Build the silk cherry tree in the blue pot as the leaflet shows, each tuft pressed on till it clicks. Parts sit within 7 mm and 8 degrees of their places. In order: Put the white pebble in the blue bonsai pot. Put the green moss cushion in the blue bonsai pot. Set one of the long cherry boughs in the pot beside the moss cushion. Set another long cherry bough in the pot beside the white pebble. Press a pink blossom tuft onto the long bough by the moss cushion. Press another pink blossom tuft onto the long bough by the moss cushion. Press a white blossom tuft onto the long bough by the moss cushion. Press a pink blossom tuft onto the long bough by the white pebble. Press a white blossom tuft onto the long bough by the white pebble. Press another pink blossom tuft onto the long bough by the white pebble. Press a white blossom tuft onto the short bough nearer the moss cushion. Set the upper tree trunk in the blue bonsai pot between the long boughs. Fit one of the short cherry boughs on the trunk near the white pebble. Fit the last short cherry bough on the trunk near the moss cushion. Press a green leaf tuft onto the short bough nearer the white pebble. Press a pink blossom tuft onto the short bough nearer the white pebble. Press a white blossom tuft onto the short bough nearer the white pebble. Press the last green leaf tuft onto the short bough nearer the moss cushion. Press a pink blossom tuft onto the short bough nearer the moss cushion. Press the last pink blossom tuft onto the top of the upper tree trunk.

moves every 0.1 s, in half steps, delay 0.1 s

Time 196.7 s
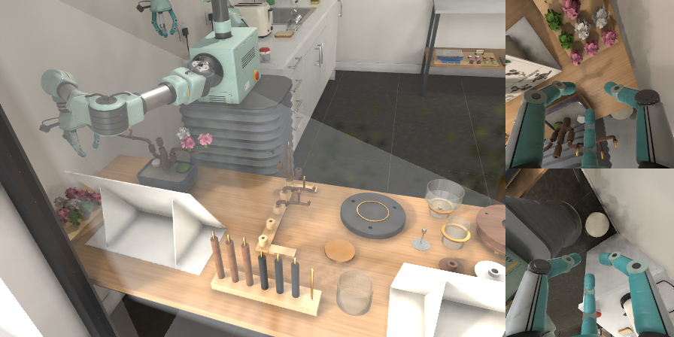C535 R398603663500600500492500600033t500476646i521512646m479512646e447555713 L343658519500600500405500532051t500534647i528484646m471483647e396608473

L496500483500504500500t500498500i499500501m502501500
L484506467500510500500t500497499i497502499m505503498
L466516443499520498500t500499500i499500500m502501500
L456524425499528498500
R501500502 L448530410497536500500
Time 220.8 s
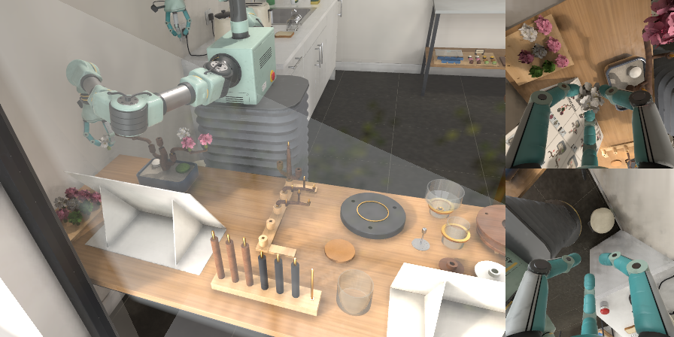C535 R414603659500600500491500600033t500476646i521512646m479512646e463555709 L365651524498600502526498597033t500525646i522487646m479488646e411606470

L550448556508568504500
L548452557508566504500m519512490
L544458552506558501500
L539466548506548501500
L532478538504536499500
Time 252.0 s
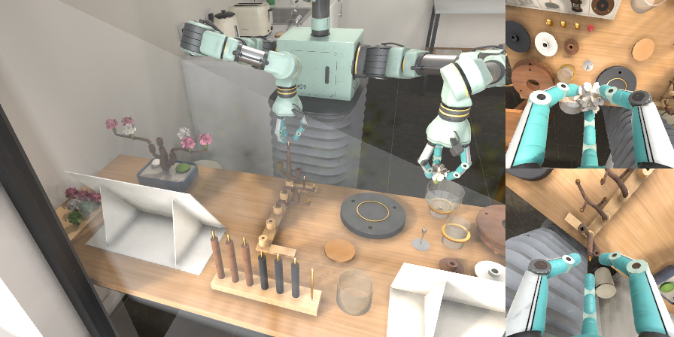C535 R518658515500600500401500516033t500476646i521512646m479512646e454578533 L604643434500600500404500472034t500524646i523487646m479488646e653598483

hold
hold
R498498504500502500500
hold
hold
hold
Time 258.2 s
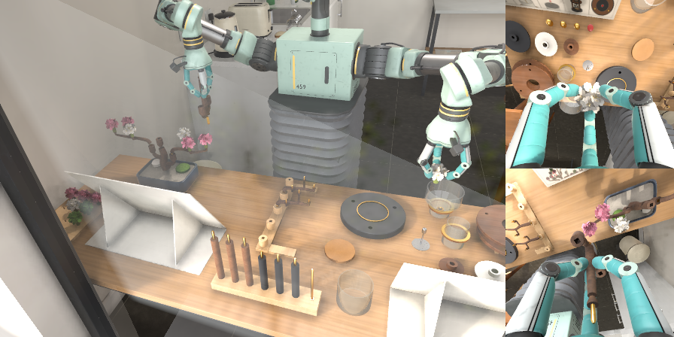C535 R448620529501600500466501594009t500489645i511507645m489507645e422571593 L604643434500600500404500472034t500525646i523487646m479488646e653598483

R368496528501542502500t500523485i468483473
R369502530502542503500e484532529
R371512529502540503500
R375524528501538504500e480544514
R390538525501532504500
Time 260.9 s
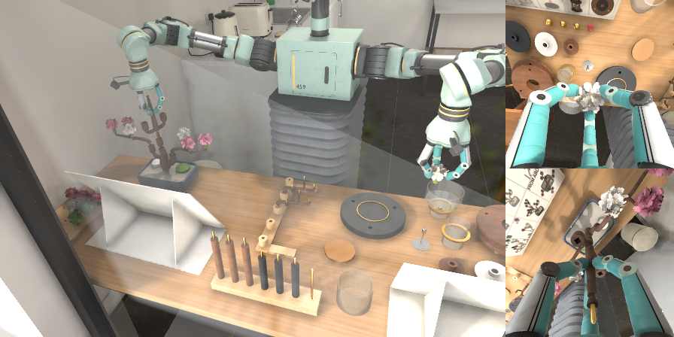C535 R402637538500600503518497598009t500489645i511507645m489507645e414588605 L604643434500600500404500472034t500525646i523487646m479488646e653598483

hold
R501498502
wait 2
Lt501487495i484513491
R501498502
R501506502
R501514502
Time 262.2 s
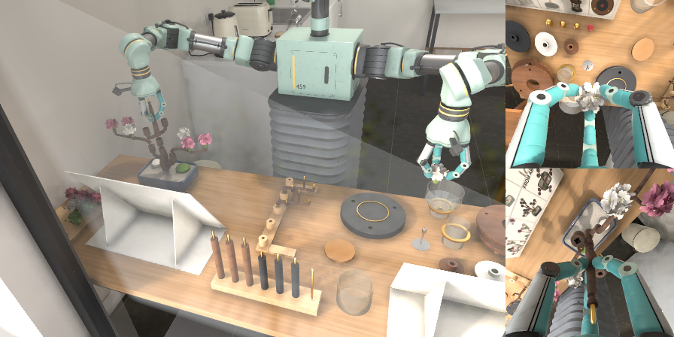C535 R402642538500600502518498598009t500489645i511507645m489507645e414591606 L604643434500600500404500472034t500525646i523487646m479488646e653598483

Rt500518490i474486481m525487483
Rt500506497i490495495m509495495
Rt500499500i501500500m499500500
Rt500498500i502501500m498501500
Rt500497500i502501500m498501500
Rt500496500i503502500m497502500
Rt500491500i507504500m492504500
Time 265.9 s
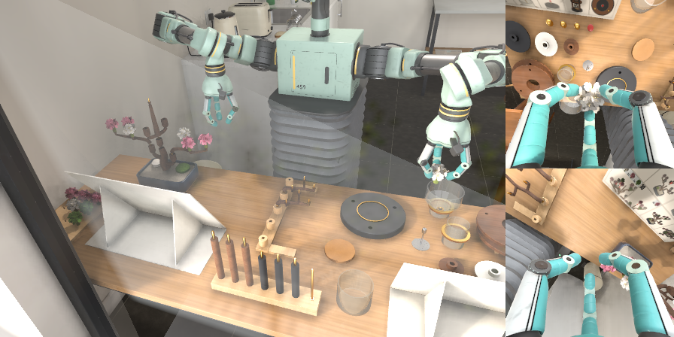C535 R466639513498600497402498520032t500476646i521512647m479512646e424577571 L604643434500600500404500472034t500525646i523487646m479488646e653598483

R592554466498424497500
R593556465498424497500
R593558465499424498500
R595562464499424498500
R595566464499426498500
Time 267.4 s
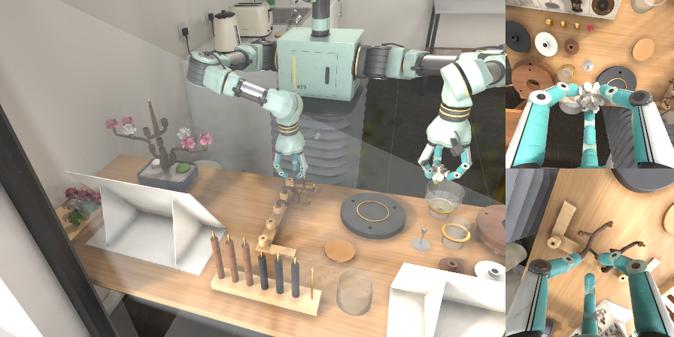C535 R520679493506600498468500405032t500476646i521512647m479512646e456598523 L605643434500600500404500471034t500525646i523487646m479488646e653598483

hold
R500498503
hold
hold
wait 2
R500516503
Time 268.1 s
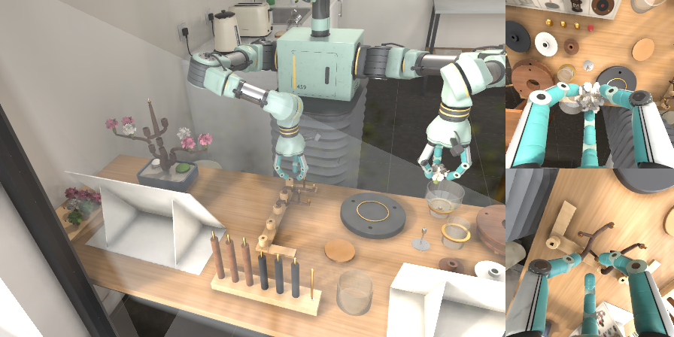C535 R520680493506600498469500405032t500476646i521512647m479512646e456599523 L604643434500600500404500472034t500525646i523487646m479488646e653598483

R501536504
R499556506
R500560503
R500556503
R500546503
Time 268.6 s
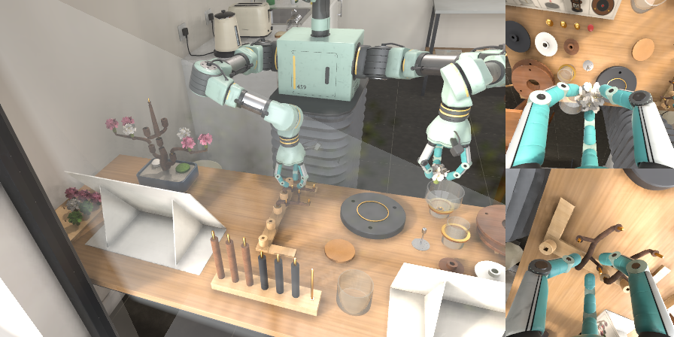C535 R520690493506600498469501405032t500476646i521512647m479512646e456605522 L605643434500600500404500472034t500525646i523487646m479488646e653598483

R500526503
hold
R500500503
hold
hold
Rt500508500i492496500m507496500
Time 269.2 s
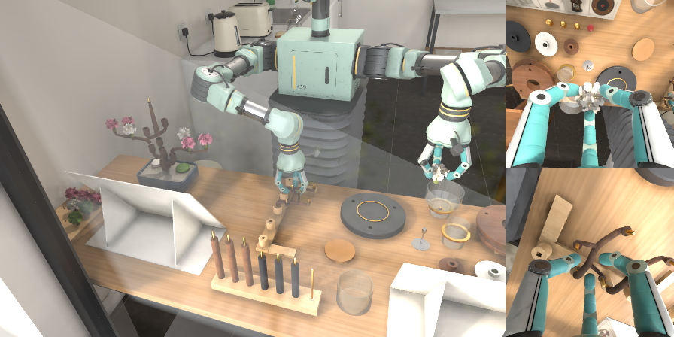C535 R520695493506600498469500405032t500476646i521512647m479512646e457609521 L604643434500600500404500472034t500525646i523487646m479488646e653598483

Rt500502500i497498499m502499499
Rt500505498i492496497m507496497
Rt500505500i495497500m504498500
Rt500503501i497498501m502499501
Rt500503501i498499501m501499502
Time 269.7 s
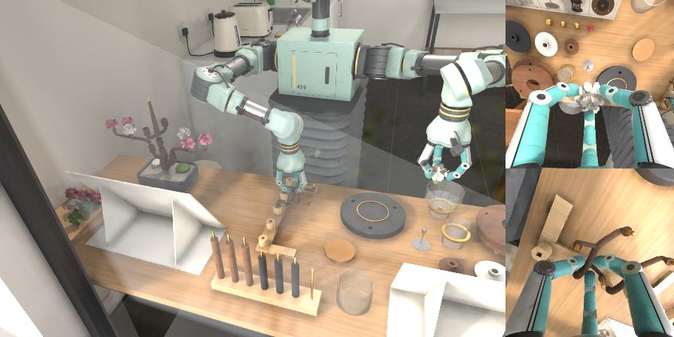C535 R520695493506600498469500405017t500483646i514508646m486509646e457609521 L605643434500600500404500471034t500525646i523487646m479488646e653598483

Rt500501500m499500500
Rt500504498i495497497m504497498
Rt500506497i492495496m507496496
Rt500506497i493495496
Rt500507497i494494497
Rm503497499
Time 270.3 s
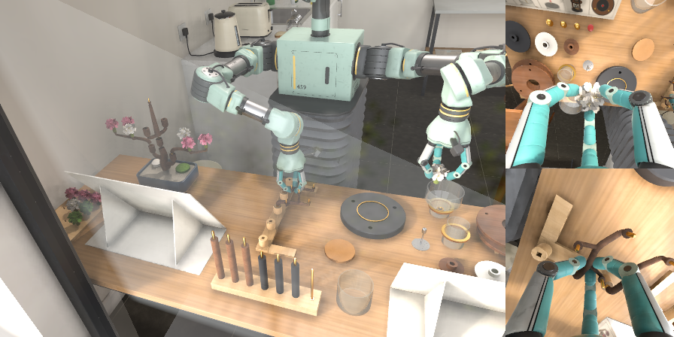C535 R520695493506600498469500405011t500485646i510507646m489507645e457609521 L605643434500600500404500472034t500525646i523487646m479488646e653598483

Ri495494497
Rm502496499
hold
hold
R498490504502500499500
R500482503503500498500
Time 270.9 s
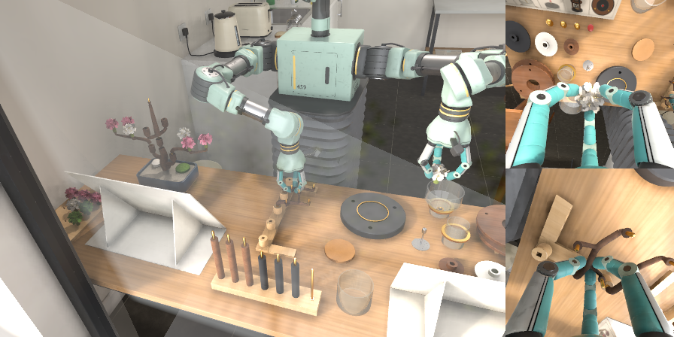C535 R520695493506600498469500405011t500485646i511507646m489507645e457609521 L605643434500600500404500472034t500525646i523487646m479488646e653598483

R498472501503500498500i496493497
R500466503
R500466503
R500470503
R500480503m500496499 Lt501487495i485512492m512507494
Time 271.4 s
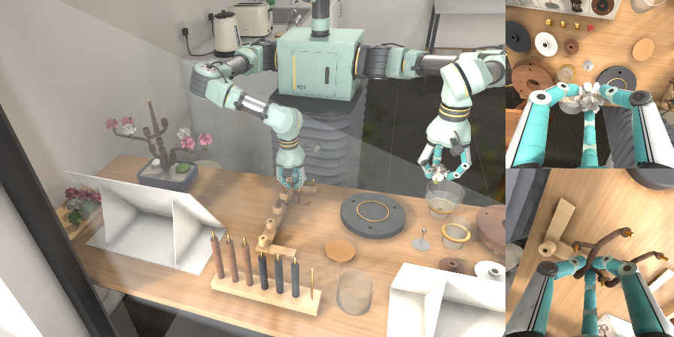C535 R520689493507600500469502405011t500485646i511507646m489507645e456605522 L604643434500600500404500472034t500525646i523487646m479488646e653598483

hold
hold
hold
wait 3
R497480502500504500500t500514493i489488492m508492495
R493458505500508500500t500522487i479483483m518486487
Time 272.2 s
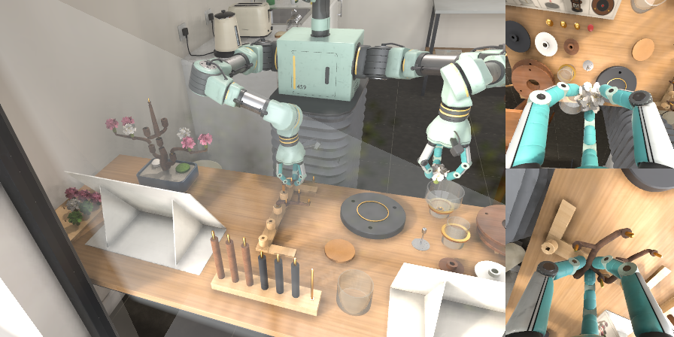C535 R520688493507600500469502405011t500485646i511506646m489507645e456604522 L605643434500600500404500472034t500525646i523488646m479488646e653598483

R480428507500516500500t500526483i475481478m523483482
R467412512502524499500m521484483
R443400516502532499500i477481479m520485484
R426400521502536499500m520484484
R410404525502540499500t500526483i476481478m520484483
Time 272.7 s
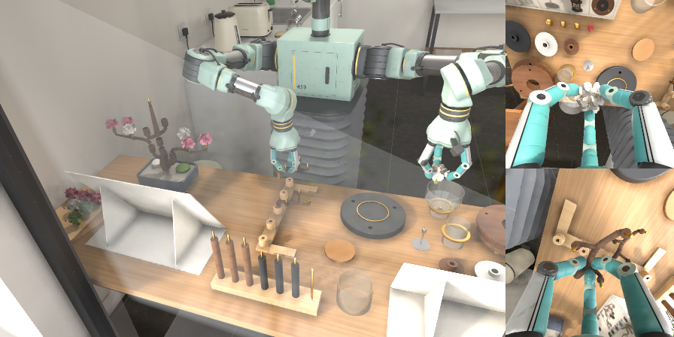C535 R515673494508600500456503410008t500486646i509505645m491506644e451595528 L605643434500600500404500472034t500525646i523488646m479488646e653598483

R404410527502544499500
R396418530502546499500
R394422531502546499500
R390428532502548499500
R387432532502548499500
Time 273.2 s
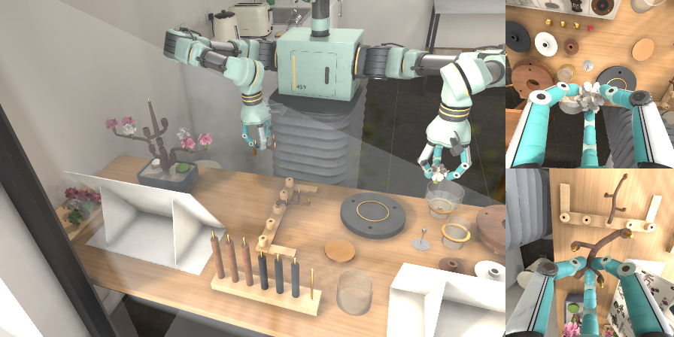C535 R493653500509600498428505430007t500486646i509505645m491506644e435584547 L604643434500600500404500472034t500525646i523488646m479488646e653598483

R383438532502550499500t500527483i476480478
R383442532502550499500
R381444533502552499500
R381448533502552499500t500526483m519483484
R380450535502552499500
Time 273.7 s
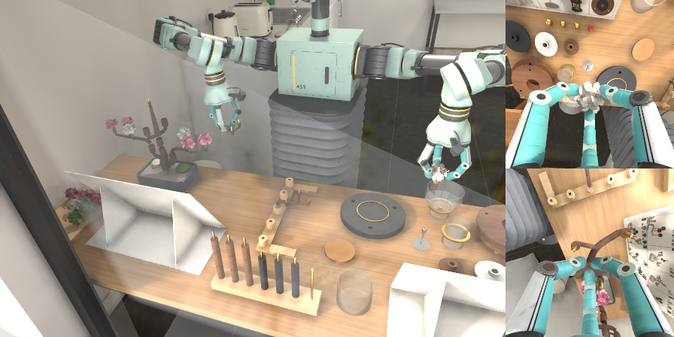C535 R464638507509599495406507467007t500486646i509505645m491505644e422580573 L604643434500600500404500472034t500525646i523488646m479488646e653598483

R380454535502550499500
R377456534500550500500
R377460534500550500500
R375464535500548500500i477479478m518484485
R375468535502548499500
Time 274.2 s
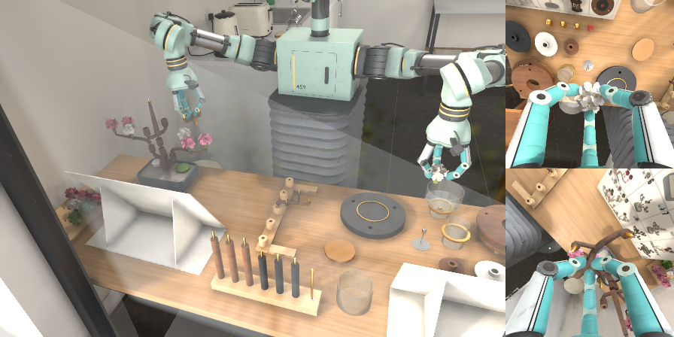C535 R439629513508599492400508503007t500486646i509505645m491505644e419580586 L604643434500600500404500472034t500525646i523488646m479488646e653598483

R372472535500546500500e498496531
R374476534500544500500e501494522
R372484535500542500500
R377494534500540500500
R387508532500536500500 Lt501487495i485511493m511508495
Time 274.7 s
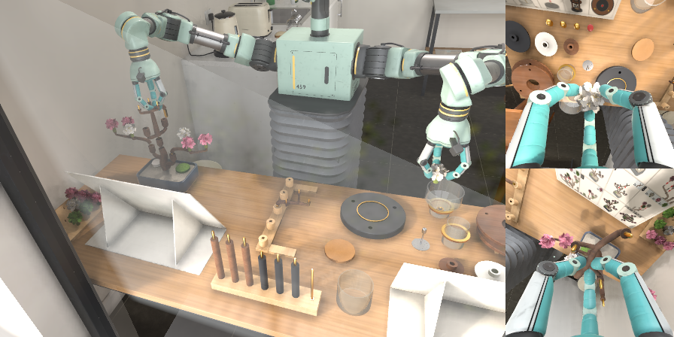C535 R409624520507599490408510537007t500485646i509505645m491505644e418580594 L604643434500600500404500472034t500525646i523488646m479488646e653598483

R407522528500530500500t501527482i478479478m517484486
R435530519500522503500
R462532512500514503500
R485524506498508501500
R497516502500504500500
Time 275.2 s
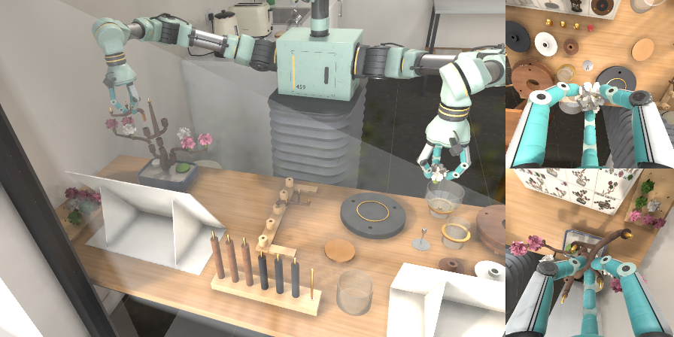C535 R390629524504599488418510557007t500486646i509505645m491505644e416584595 L604643434500600500404500472034t500525646i523487646m479488646e653598483

hold
hold
hold
Ri478478479m516484487
hold
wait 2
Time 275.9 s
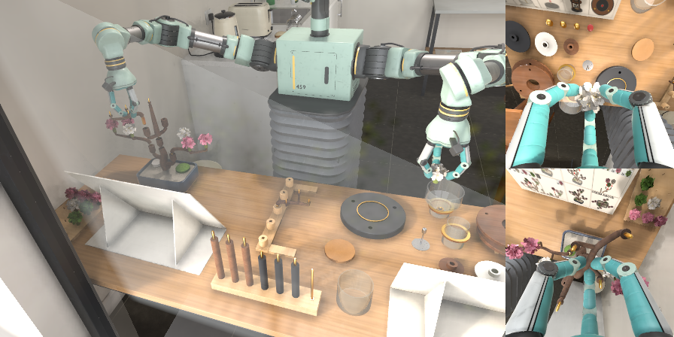C535 R389631524504599488419510558007t500486646i509505645m491505644e416585595 L604643434500600500404500472034t500525646i523487646m479488646e653598483

hold
hold
Rt501528481i479478479m515484487
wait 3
R501502502503504500500
R500506500507506500500m514484488
R499510498510506500500
R500512497508504501500
R502514499
R501516502i480477480
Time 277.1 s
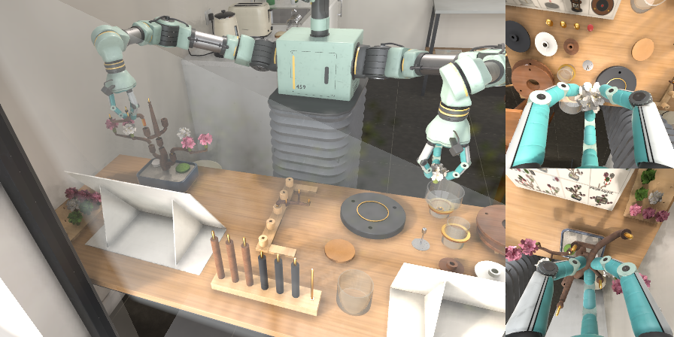C535 R389633524504600493421507561007t500486646i509505645m491505644e416585592 L604643434500600500404500472034t500525646i523487646m479488646e653598483

R501516504
R501514504
R502508503t501528480m513484489
hold
hold
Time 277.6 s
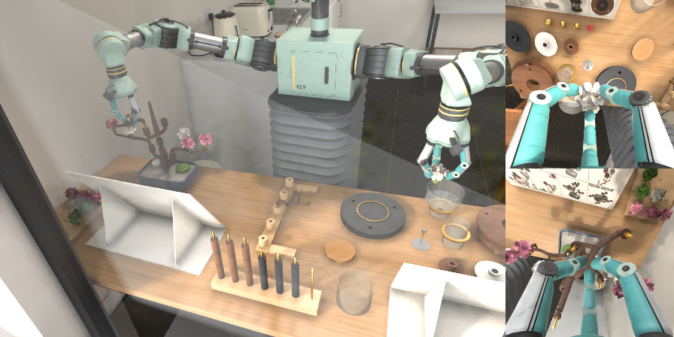C535 R389637524503600494421506561007t500486646i509505645m491505644e415587592 L604643434500600500404500472034t500525646i523487646m479488646e653598483

R501498502t501529480i480477479m514484488
Ri479476478m514483488
Rt501529479
R501506502502502499500
R502514503
R502520503
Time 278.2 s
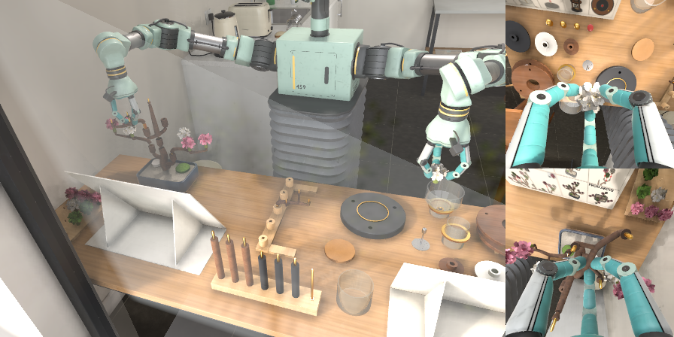C535 R389638524504600494422506562007t500485645i509505645m490505644e415587592 L604643434500600500404500472034t500525646i523487646m479488646e653598483

R502518503501500502500
R501510502
hold
hold
R504498502
hold
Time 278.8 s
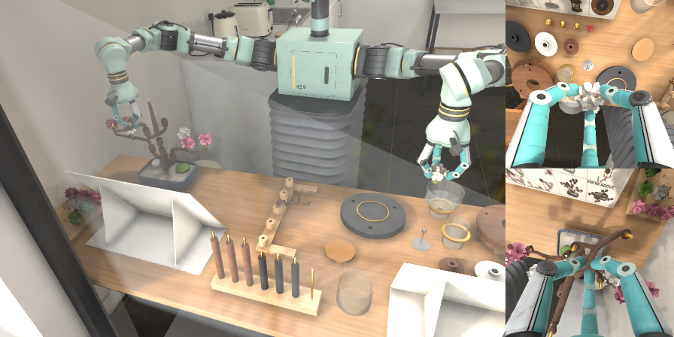C535 R389641524503600495422505562007t500485645i509505644m490505644e415589592 L604643434500600500404500472034t500525646i523487646m479488646e653598483

R502498503t501530479i480476479m513483489
Rt500523485i481483484m510487492
Rt500508496i494493496m503495498
Rt500499500i501500500m499500500 Lt501487495m511506495
R501498502t500498500i502501500m498501500
Rt500498500i502501500m497502500
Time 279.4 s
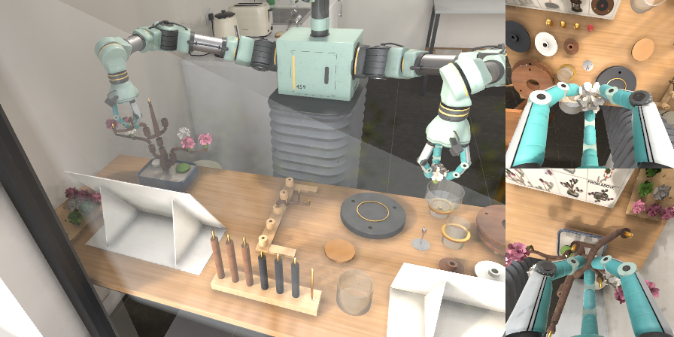C535 R389641524503600495422505562012t500482646i511506645m490506645e415589592 L604643434500600500404500472034t500525646i523487646m479488646e653598483

Rt500497499i503502499m496502500
Rt500493500i509506501m491505501
Ri509506501
Rt500497501m494504501
Rm497502501
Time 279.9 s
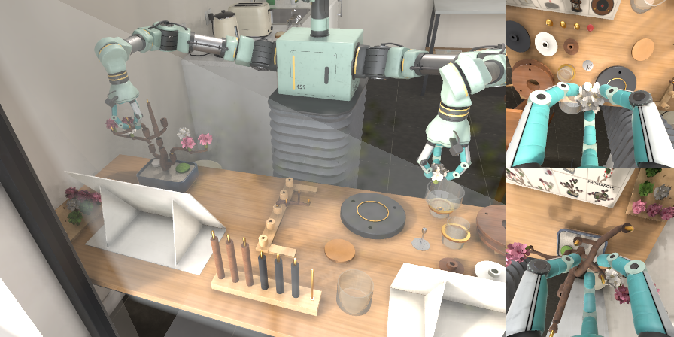C535 R389641524503600495422505562029t500475646i519511646m481511645e415589592 L604643434500600500404500472034t500525646i523487646m479488646e653598483

Ri501500501
hold
R502494503
R502482503
R501468504
R501456502500498500500
R506450501500494500500
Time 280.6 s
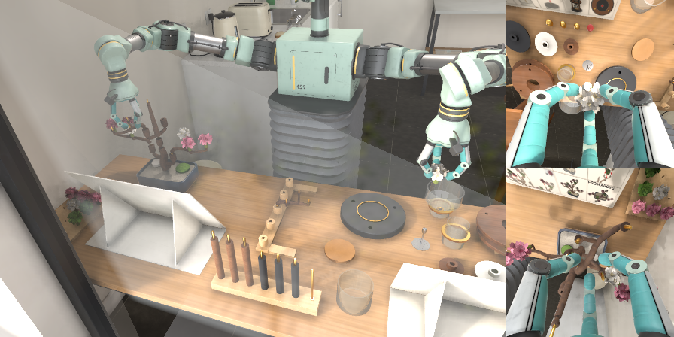C535 R389639524503600495422506562032t500476646i521512647m479512646e415588592 L604643434500600500404500472034t500525646i523487646m479488646e653598483

R524448493500488500500
R547450483500480500500
R578464471501472502500
R601480462500464503500
R616498456498460501500
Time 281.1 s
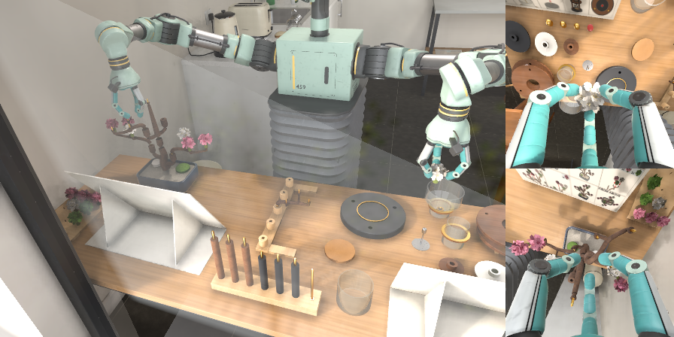C535 R398628521503600496414505551032t500476646i521512647m479512646e418581590 L604643434500600500404500472034t500525646i523487646m479488646e653598483

R619510454498456501500
R619522454500454500500
R618528455500452500500
R618530455498450501500
R616534456497448500500
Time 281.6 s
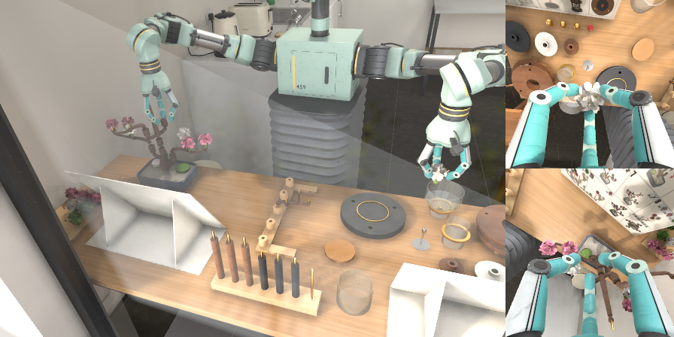C535 R422632511503600497402504521032t500476646i521512647m479512646e419580584 L604643434500600500404500472034t500525646i523487646m479488646e653598483

R616538456497446500500
R615540457497446500500
R613542456497446500500
R612542457497446500500e529506420
R612546457497446500500
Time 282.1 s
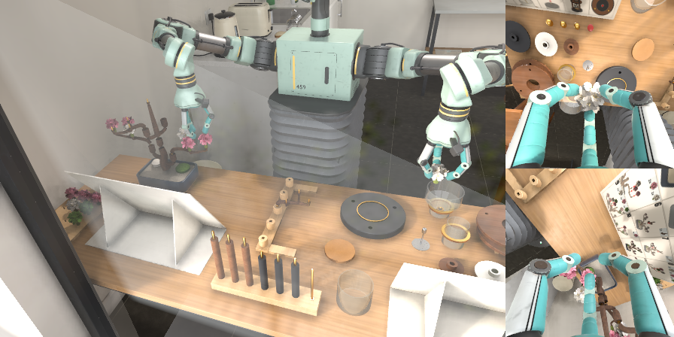C535 R451642500504600497403503475032t500476646i521512647m479512646e424582566 L604643434500600500404500472034t500525646i523487646m479488646e653598483

R612546457497446500500
R610550458497446500500
R609550459497448500500
R609552459497448500500
R607554458497450500500
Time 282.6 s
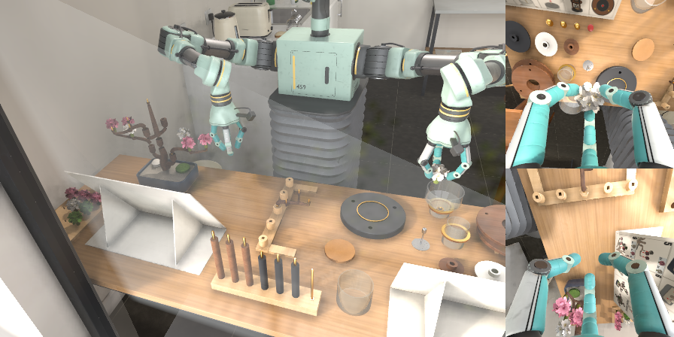C535 R474652491505600497419502441032t500476646i521512647m479512646e432585551 L604643434500600500404500472034t500525646i523487646m479488646e653598483

R606556459497452500500
R604560460497454500500
R601562462497454500500
R596564463497458500500
R584562469497464500500
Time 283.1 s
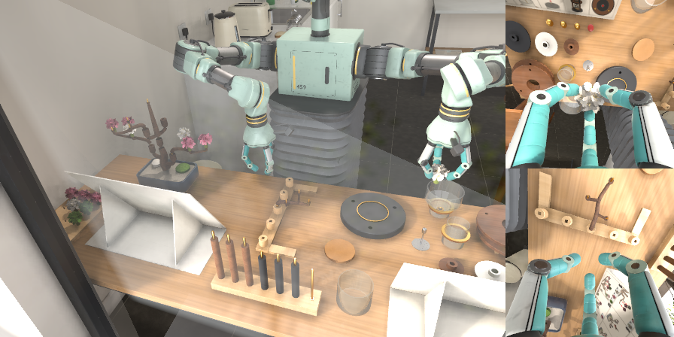C535 R499666481505600498447501415032t500476646i521512647m479512646e446592532 L605643434500600500404500471034t500525646i523487646m479488646e653598483

R569558476499470498500
R547546483499478498500
R527536490499486498500
R512522496497492500500
R506512501
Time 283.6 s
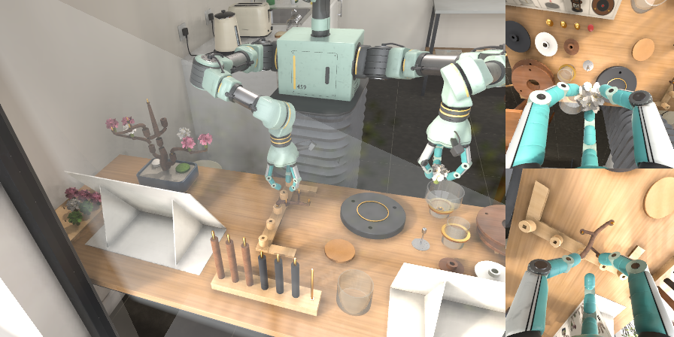C535 R514679475506600499468501405032t500476646i521512647m479512646e459601521 L605643434500600500404500471034t500525646i523487646m479488646e653598483

hold
R500500503
hold
R498498504
hold
Lt501487495i484510493m511508495
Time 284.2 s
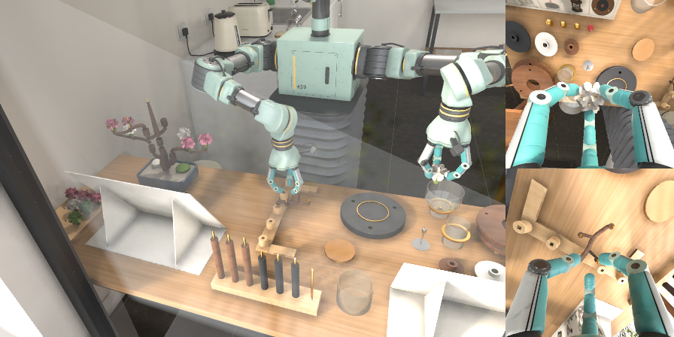C535 R514680475506600498469500405032t500476646i521512647m479512646e459602521 L605643434500600500404500472034t500525646i523487646m479488646e653598483

hold
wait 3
R498498504
hold
hold
hold
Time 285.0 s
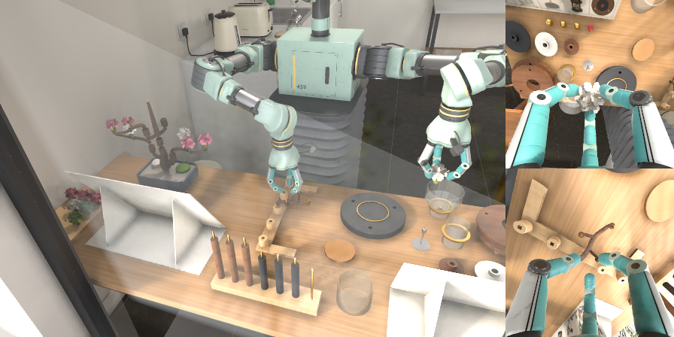C535 R514680476506600498469500405032t500476646i521512647m479512646e459602521 L604643434500600500404500472034t500525646i522487646m479488646e653598483

R498516504
R497536502 Lt501487494i485512492m511506495
R497556502
R498560501
R500556503
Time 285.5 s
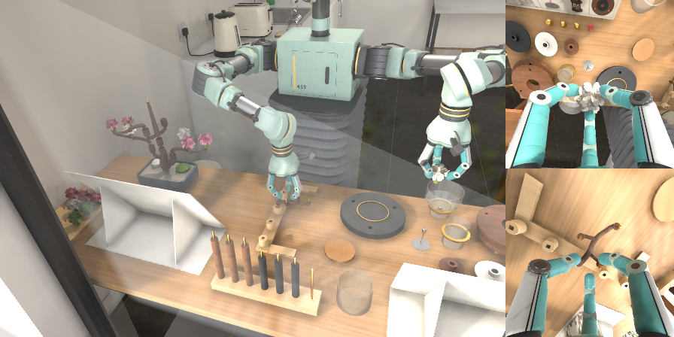C535 R514689476506600498469500405032t500476646i521512647m479512646e459607520 L604643434500600500404500471034t500525646i523487646m479488646e653598483

R500546503
R500526503
hold
hold
hold
Rt500508500i495497500m507496500
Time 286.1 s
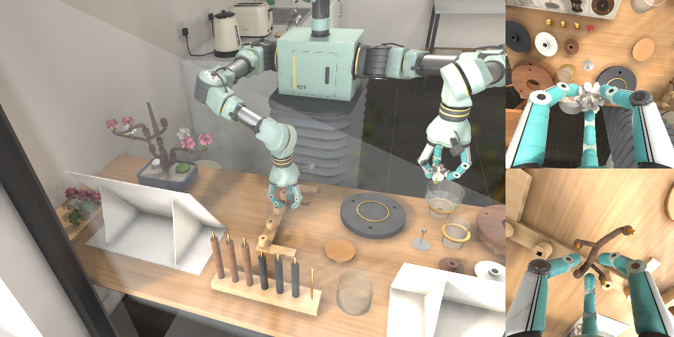C535 R514695476506600498469500405032t500476646i521512647m479512646e459612520 L604643434500600500404500472034t500525646i523487646m479488646e653598483

Rt500511500m509495500
Rt500505500i495497500m504498500
Rt500504500i495497500m504498500 Lt501487495
Rt500502499i498499499m502499499
R500498503t500505498i494497497m506496497
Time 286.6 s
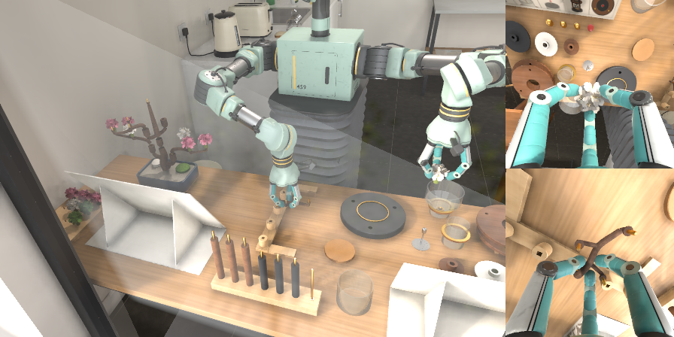C535 R514695476506600498469500405017t500484647i515509647m486508647e459612520 L605643434500600500404500471034t500525646i523487646m479488646e653598483

Rt500507497i493496496m508495496
Rm506495496
Rt500507497i495495497m504496498
Rt500506498i497496498m501496499
Rt500505498i499496499m500497500
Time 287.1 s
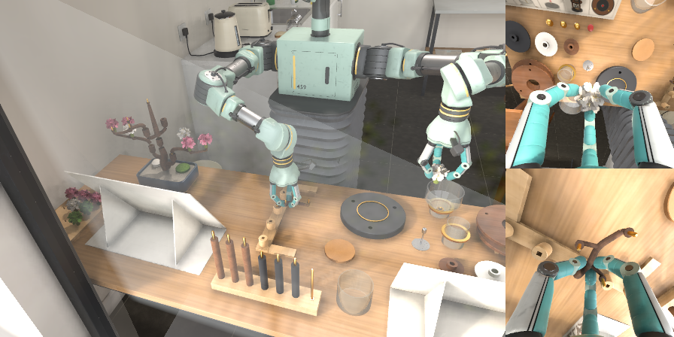C535 R514695476506600498469500405012t500485646i512508645m490507645e459612520 L605643434500600500404500472034t500525646i523487646m479488646e653598483

hold
hold
R500490503502500499500
R500482503503500498500
R500472503503500498500
